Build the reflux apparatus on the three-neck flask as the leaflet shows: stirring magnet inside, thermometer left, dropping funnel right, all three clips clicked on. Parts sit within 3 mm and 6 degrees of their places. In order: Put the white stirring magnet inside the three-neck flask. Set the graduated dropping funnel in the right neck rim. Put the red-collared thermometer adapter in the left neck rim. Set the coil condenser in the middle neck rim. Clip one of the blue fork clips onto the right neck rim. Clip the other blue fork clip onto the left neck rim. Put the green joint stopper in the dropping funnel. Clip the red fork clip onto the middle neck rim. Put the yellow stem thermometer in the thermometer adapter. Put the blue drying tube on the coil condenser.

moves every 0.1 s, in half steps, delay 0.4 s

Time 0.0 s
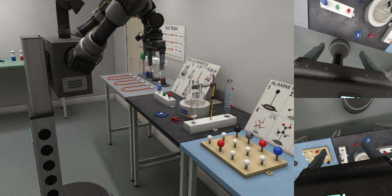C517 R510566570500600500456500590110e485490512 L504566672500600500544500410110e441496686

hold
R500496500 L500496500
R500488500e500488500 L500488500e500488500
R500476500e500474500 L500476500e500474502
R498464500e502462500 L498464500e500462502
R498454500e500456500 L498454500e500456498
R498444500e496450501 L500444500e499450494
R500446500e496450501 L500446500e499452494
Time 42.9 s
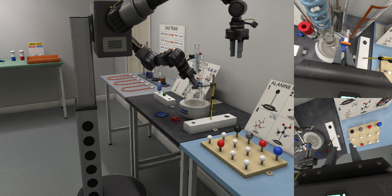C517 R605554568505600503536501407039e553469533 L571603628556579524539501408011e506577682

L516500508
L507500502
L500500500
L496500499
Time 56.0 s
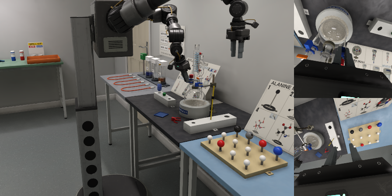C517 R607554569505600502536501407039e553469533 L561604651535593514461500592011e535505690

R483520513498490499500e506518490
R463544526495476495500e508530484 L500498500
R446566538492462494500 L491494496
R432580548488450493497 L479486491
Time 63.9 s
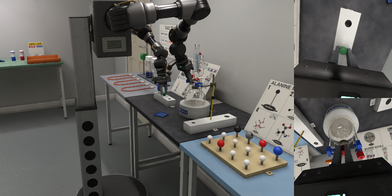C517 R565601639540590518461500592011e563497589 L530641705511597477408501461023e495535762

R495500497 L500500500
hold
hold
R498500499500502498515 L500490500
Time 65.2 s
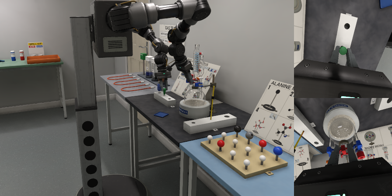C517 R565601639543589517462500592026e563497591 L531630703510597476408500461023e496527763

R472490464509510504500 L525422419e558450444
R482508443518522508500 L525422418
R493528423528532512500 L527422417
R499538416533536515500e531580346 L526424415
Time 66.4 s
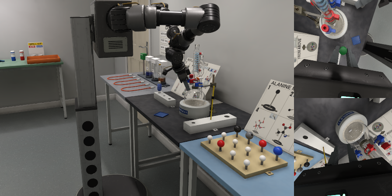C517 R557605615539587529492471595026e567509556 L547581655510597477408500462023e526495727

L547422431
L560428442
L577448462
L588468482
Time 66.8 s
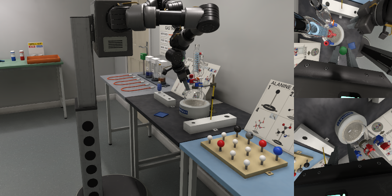C517 R557605616539587529492472596026e567509556 L553565640510597476408500462023e528483711

L581488500
L562498509
L535502508
L512500505
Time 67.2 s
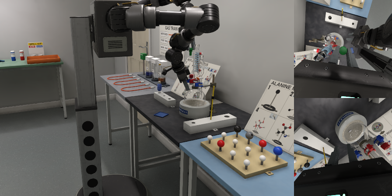C517 R557605615539587529492472596026e567510556 L566552629509597476408500462023e529477697

hold
hold
hold
hold
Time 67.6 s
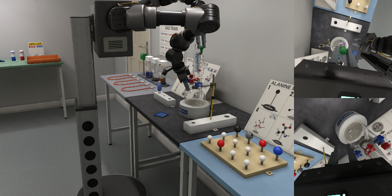C517 R557605615539587529492472596026e567510556 L578551630510597476408500462023e529478692

L500508502502500501500
L499516502
L499522502502500501500
L500524502
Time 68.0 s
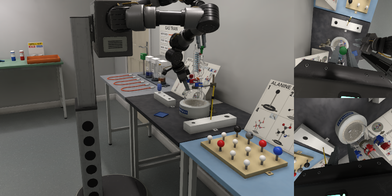C517 R557605615539587529492472596026e567510556 L577551630510597476408500462023e529478693

L500524500
L500522500e502508501
L500520500
L498516500
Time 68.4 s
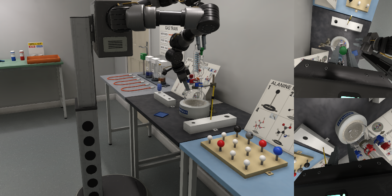C517 R557605615539587529492472596026e567510556 L577554630509597478408500462023e530480692

L498510500
hold
hold
hold
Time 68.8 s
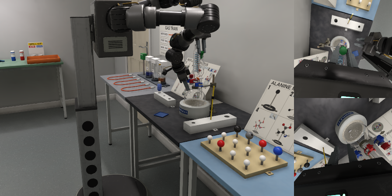C517 R557605615539587529492472596026e567510556 L577559630509597478408500462023e531482692

R519492485495506503500 L500504500500500502515
R541484467490514509505 L498502500
R567474446483528513500 L498502499
R580470431477538516508 L500498498
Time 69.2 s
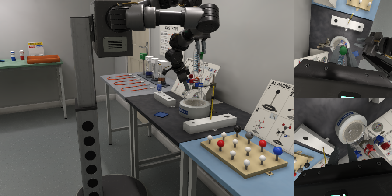C517 R557605615539587529492472596026e567510556 L577559630510597477408500462023e531482692

R586466423473544517500
R582466426474544513500 L498496500
R567472440479534507500e495464505 L499490502
R549480459485522506500e496472509 L501480506
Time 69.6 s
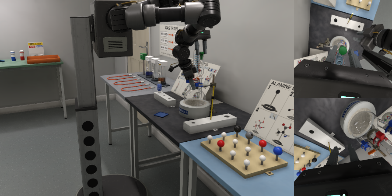C517 R569600605536593512512483598034e566499552 L577559630509597478408499462038e531482692

R527490477490512502500e499488504 L500466506
Re500500502 L496456509500500500503
L492438518500502500500
L484432537500506500508
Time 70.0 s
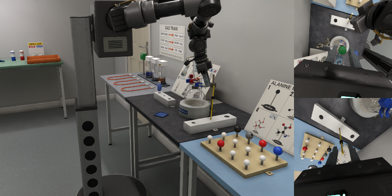C517 R583595592529595490536499593034e565491551 L577557631509597478408499462038e530481692

L468450572500508500500
L453488600500512500504
L445526611498514500500e475508624
L442554607498514500505e474526620
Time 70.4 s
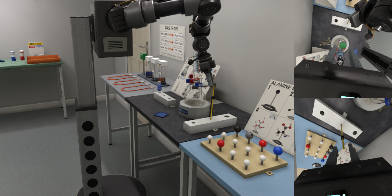C517 R585594591528595488538500592034e565491552 L576546635508597477407500463046e527473696

L443572601499514502500e474542612
L443578593500516502505e472548602
L444584588500516500500e468552595
L445584584500516500500e466552585
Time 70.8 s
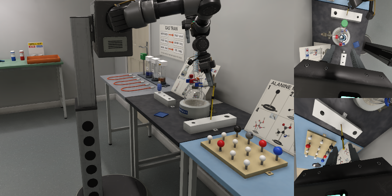C517 R584594592529595488538500593034e565491552 L565549656507597476404500472055e522474720

L445588586498516500500e461556582
L447586585498516500500
L445590586500516500500
L447588583500516500500
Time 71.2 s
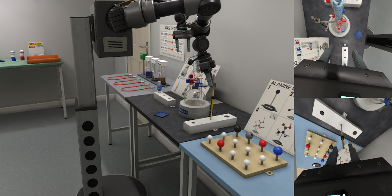C517 R584595591529595488538500593034e565491552 L554566674504597475401500483060e516485741

L444590582500516500500
L447588583500516500500e447548552
L445588584502514500500
L447588585502512500500
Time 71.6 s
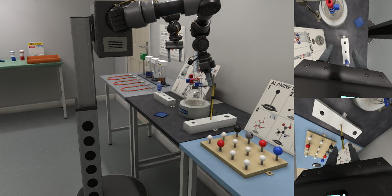C517 R584594592529595488538500593034e565491552 L543584692501597474400500494060e506497756

L447584583500512500500
L450580581500512500500
L457566566500510500500
L468550551500506500500
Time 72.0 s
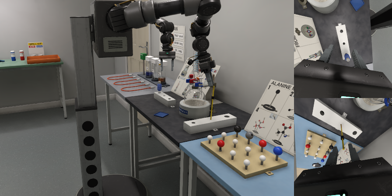C517 R584594592529595488538500593034e565491552 L531603709499597474400500505060e495507767

L481526530
L494508510
hold
hold
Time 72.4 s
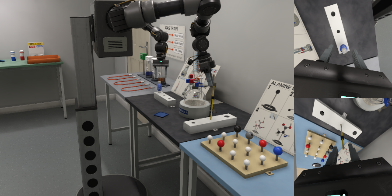C517 R584594592529595488538500593034e565491552 L522617724496596474401500512060e484515773

hold
hold
R504512499 L501518498
R509528496 L500536494500502500500e516516490
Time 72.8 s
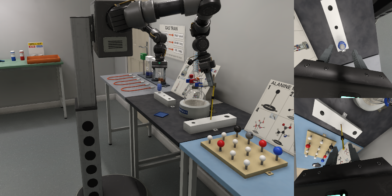C517 R584594591529595488538500593034e565491552 L522618725496597474401500512060e483516773

R513542493 L500554492
R515548492502498500486 L502562491501502498486
R513542493 L500554494
R507530496500500500500 L499538496
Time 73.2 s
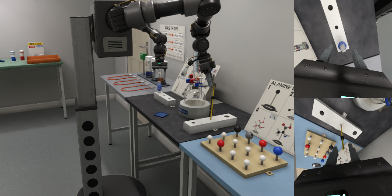C517 R585597591529595488538500592034e565493552 L522622725496597474401500513060e485518772

R504512499 L498518499
L498506499
hold
R500500500500500500480 L500500500500500500481
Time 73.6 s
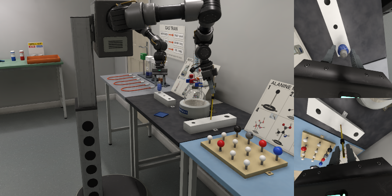C517 R588605590529595489537500593020e566499551 L522632723497597475401500513046e487523770

L500500500
hold
hold
hold
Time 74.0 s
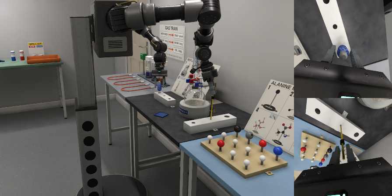C517 R588606590529595488538500593006e566500552 L522633723497597475401500513046e488525770

hold
hold
hold
hold
L500500500500500500494
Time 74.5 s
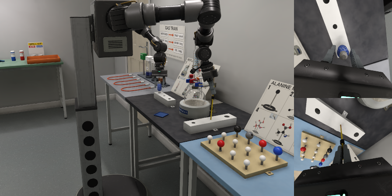C517 R588606590529595488538500593005e566500552 L522633723497597475401500513033e488525770

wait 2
R500492500
R500482500
R500468500
R500458500
R502450500
R500444500
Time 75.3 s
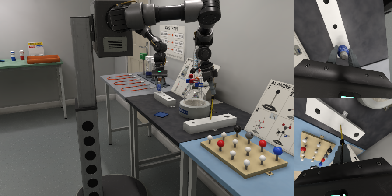C517 R588605590529595488538500593005e566499552 L522633723497597475401500513030e488525770

R497434511e490448502
R490428525e489442515
R478422545500500500500e489440530
R468420560e487440547
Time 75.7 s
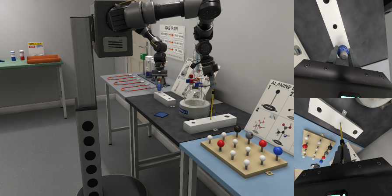C517 R588596590529595488537500593005e565492550 L522633723497597475401500513030e488525770

R459420566e484438558
R453426567e479438563
R449430566500500500500e468426570
R447432567500500498500e462426571
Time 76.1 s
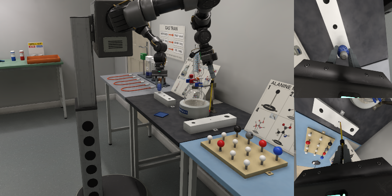C517 R585581596529595489537500593005e562480556 L522633723497597475401500513030e488525770

R443432570e462436569
R444436572e455438569
R449436575e444434572
R454438580500500500500e442444572
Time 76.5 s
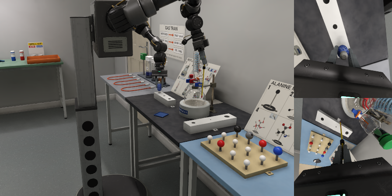C517 R575565610529595488537500593005e556465570 L522633723497597475401500513030e488525770

R464444587
R480452594500500498500
R511470592
R534484588
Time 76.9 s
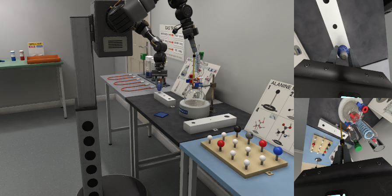C517 R564552626530595488538500593005e546452584 L522633723497597475401500513030e488525770

R544496569
R539502548
R524502523
hold
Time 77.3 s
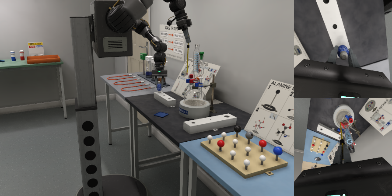C517 R562543645531594487538500593005e539451600 L522633723497597475401501513030e488525770

hold
hold
R500506500
R500510500
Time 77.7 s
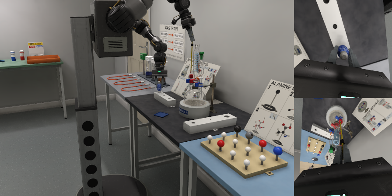C517 R569543654531594487538500593005e538454605 L522633723497597475401500513030e488525770

R500514498498500499500
R500516498
R500522500500500500500
R500530500
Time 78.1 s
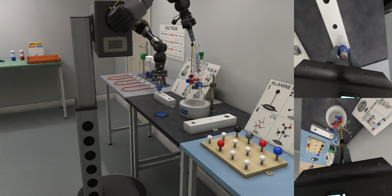C517 R568544653531594488538500593005e538455605 L522633723497597475401500513030e488525770

R501550498
R500570498
R500580500
R500582500
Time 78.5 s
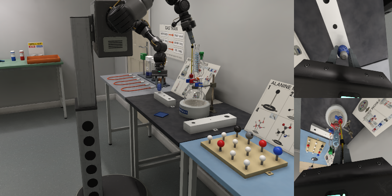C517 R568548653531594487538500593005e539457607 L522633723497597475401500513030e488525770

R500582500
R500582498
R498580500e524568513
R500576498e523568509
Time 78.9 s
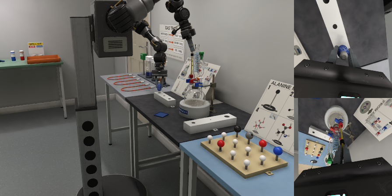C517 R569562653531594487538500593005e544467610 L522633723497597475401500513030e488525770

R500558500e516554506
R500538500e506530507
R500520500e503516503
R500512498
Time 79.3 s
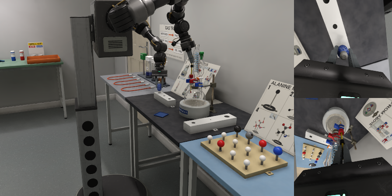C517 R568579653531594487538500593005e549481612 L522633723497597475401500513030e488525770

hold
R500504500
hold
hold
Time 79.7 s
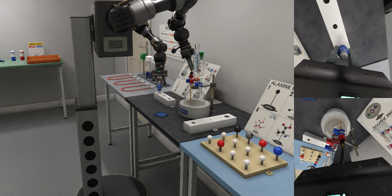C517 R569587653531594487538500593005e550485613 L522633723497597475401500513030e488525770

R500502500500500500521 L500488500
R500500500 L500476500
L502462500
R500498498 L503450497
L508438484e503462503
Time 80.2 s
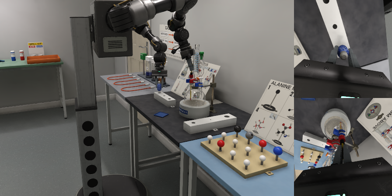C517 R569587653531594487538500593005e550485613 L522633723497597475401500513030e487525770

R500496498 L517430471e514458497
R496490501 L528424454e530458486
R494482501 L537420443e540454478
R490470502 L540418438e544450470
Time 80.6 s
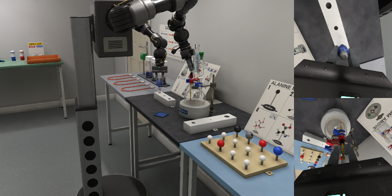C517 R569587653531594487538500593026e550485613 L522623722497597475401501513030e486519771

R484458504 L542416436
R470450495 L538418437
R456450480499500502500 L538416437
R452470442499500504500 L536416437
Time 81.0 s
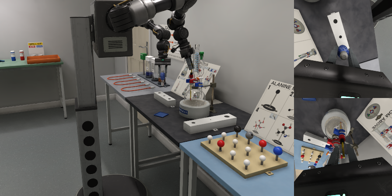C517 R567583654531594487538500593026e549483613 L529606712497597475401501513030e494509767

R460494405498500507500 L538414437
R481514383 L538414437e536442454
R502526378499502504500 L540414436e533440452
R517530378500502502500 L539414441e529442451
